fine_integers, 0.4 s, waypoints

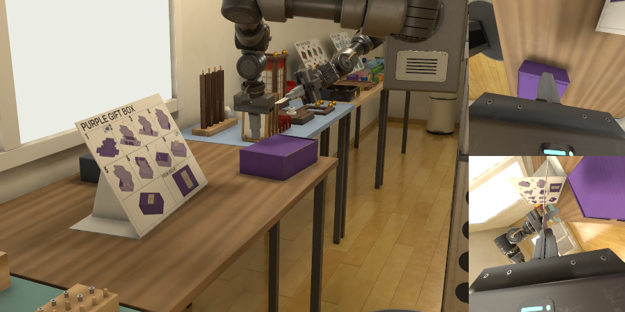R 449 -125 228, 34 91 -22, -33 -10 -94, 0. L 496 73 147, -2 -14 -99, 99 -16 0, 0. Base. Camera -28 1624 546, 34 -90 -27, -93 -36 0
44905,-12523,22780,-17047,5587,-578,32,49628,7311,14692,23179,19766,-1556,0,0,0,0

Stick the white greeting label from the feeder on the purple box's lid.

44293,-12454,16467,-16211,4079,1228,0,49103,5909,14677,23427,19415,-1614,26,-9,-1,-1
